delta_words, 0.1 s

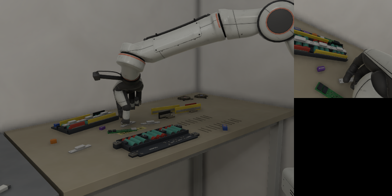R -101 307 1052, -2 100 10, -21 -10 97, 27, tips 22 30 159, 24 94 156, 9 62 105, -14 57 94, -30 55 84. Base. Camera 1149, -1 21 98, 100 3 0

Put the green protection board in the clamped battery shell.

R down 4 near 1 tipaway 0 close 9t501509496i501498500m500500500r500500499l500500500 B500500500
